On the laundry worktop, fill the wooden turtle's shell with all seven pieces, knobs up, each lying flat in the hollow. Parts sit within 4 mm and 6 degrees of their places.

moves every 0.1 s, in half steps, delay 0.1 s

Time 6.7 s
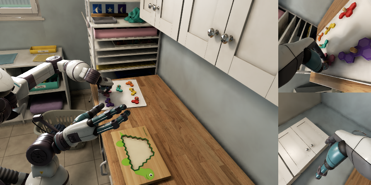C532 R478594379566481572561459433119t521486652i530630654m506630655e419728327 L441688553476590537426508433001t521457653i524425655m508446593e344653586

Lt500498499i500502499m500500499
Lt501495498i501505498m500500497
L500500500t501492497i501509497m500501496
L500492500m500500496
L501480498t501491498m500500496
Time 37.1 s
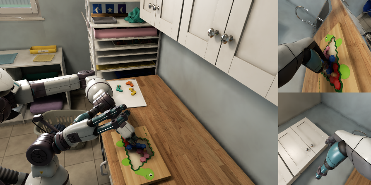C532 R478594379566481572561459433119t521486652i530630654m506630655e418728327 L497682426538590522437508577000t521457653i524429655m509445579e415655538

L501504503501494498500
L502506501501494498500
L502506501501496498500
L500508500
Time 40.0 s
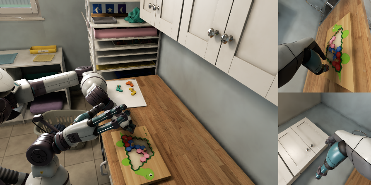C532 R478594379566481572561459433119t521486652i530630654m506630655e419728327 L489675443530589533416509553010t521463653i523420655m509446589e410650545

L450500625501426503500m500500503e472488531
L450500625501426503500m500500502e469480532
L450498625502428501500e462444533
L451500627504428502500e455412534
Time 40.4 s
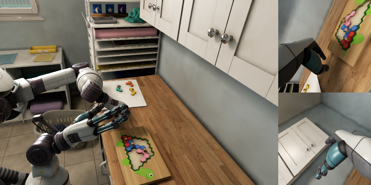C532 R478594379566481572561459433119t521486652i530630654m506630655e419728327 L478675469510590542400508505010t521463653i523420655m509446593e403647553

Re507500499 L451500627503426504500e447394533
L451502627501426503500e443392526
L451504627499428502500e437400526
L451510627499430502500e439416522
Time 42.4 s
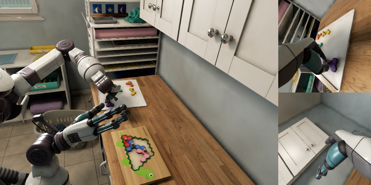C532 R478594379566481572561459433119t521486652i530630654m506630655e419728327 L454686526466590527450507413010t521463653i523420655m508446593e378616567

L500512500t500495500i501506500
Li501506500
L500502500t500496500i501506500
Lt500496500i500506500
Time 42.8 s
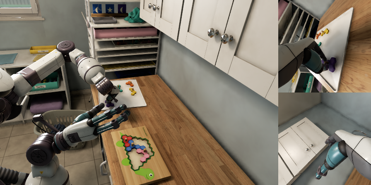C532 R478594379566481572561459433119t521486652i530630654m506630655e419728327 L454688526466590527450507413003t521459653i524425655m508446593e379618567

Lt500496500i500506500
Lt500499500i500503499
Lt501496499i501505498m500500498
Lt501492497i501508496m500501496
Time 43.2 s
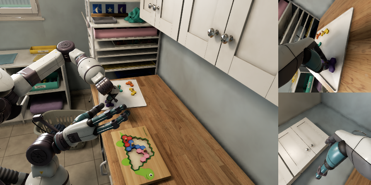C532 R478594379566481572561459433119t521486652i530630654m506630655e419728327 L454688526466590527450507413001t521459654i524429656m508446593e379618567

L500498500t501490497i501509497
L500490500m500500496
L501480498i501509497m500500496e497484496
L501468494500504500500m500500496
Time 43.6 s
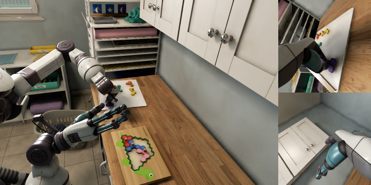C532 R478594379566481572561459433119t521486652i530630654m506630655e419728327 L454687526466590527450507413000t521457653i524429655m508446588e379618567

L504458486500510500500m500500496
L509454471502524501500
L516452457502536501500t502490497m500500496
L520462439500550500500e498474490
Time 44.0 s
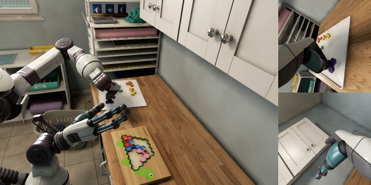C532 R478594380566481572561459433119t521486652i530630654m506630655e419728327 L456678522470590531440508420000t521458653i524430655m508446584e378613566

L524474430500560500500m500500497e496478494
L525486423500566500500t502491498m500499497e496488498
L528496422498568499500e495496502
L528502422498568499500e498520510
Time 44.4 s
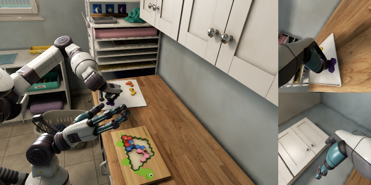C532 R478594379566481572561459433119t521486652i530630654m506630655e419728327 L461673507485590542412508452000t521457653i524430655m509446580e378609564

L528502422498568499500e499538517
L527502424498570499500
L526500426498570499500
L526500426497568501500
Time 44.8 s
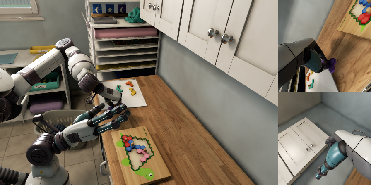C532 R478594379566481572561459433119t521486652i530630654m506630655e419728327 L468674491506589544400507500000t521457653i524430655m509445579e378613566

L527500424496568500500e493516510
L528502427496570500500e494516508
L530502428498570499500e499516506
L529502430498568499500e505518504
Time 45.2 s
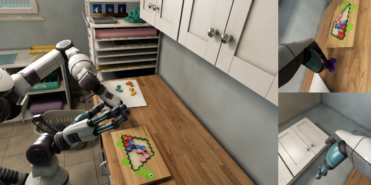C532 R478594379566481572561459433119t521486652i530630654m506630655e419728327 L474673475525590536412506547000t521457653i524430655m509445579e378616567

L530502428496568500500e512516497
L530502428496570500500e520514490
L531502429497570501500
L532502431497568501500
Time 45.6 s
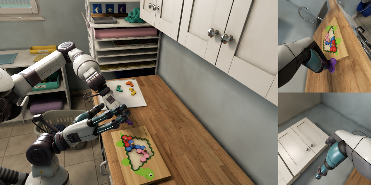C532 R478594379566481572561459433119t521486652i530630654m506630655e419728327 L481674459539590520445506583000t521457653i524430655m509445579e381618566

L532502431497566501500
L532502431497566501500
L532502431497566501500
L534502432497566501500e577560445
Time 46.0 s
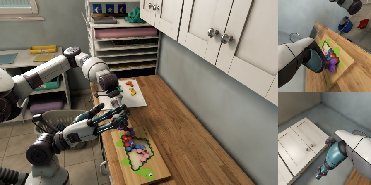C532 R478594379566481572561459433119t521486652i530630654m506630655e419728327 L487673444543590499489506599000t521457653i524430655m509445579e391625560

L535502430498568499500e580558434
L536500428498568499500
L537504427500568500500
L537502427500568500500e588536384
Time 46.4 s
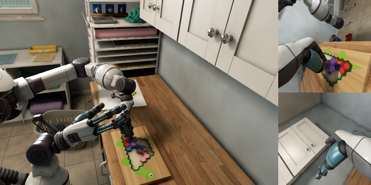C532 R478594380566481572561459433119t521486652i530630654m506630655e419728327 L494673429538590478536508593000t521457653i524430655m509445579e408637546

L537504427502568501500e580522372
L534508432503562499500e570512370
L531514439503554499500e557510374
L523520456503540499500t502490497i501508498m500499499e541508398
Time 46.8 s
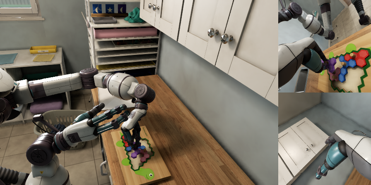C532 R478594379567481572561459433119t521486652i530630654m506630655e419728327 L501674413523590462575508566000t521457653i524430655m509445579e425643521

L514524471503526499500e526506430
L508524488503512499500e512506466
L504522497e506506487
L502518501
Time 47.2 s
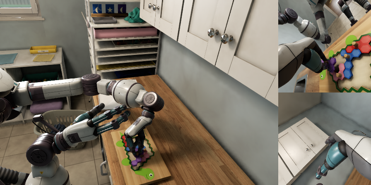C532 R478594379566481572561459433119t521486652i530630654m506630655e419728327 L503679408517590459585508553000t521457653i524429655m509444578e431645505

L500514500
L500506500
hold
hold
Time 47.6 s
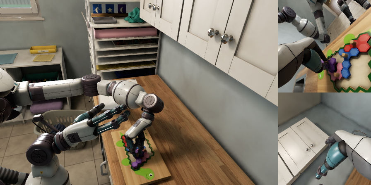C532 R478594379566481572561459433119t521486652i530630654m506630655e419728327 L503681408517590460585508553000t521457653i524429655m509444578e431647505

hold
L500502500499496502500
L502504501498492504500
L501506503498490504500
L501506503498492504500
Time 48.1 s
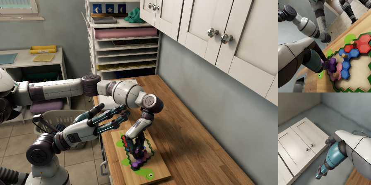C532 R478594379566481572561459433119t521486652i530630654m506630655e419728327 L503682408517590460582509556000t521457653i524429655m509444578e431647506

L501508503
L500510500498498499500
L500510500
L500510500
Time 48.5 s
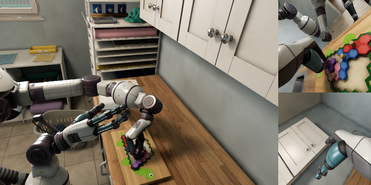C532 R478594379566481572561459433119t521486652i530630654m506630655e419728327 L503684408518590460581510558000t521457653i524429655m509444578e431649508

L501508498
L501508498500502500500
hold
hold
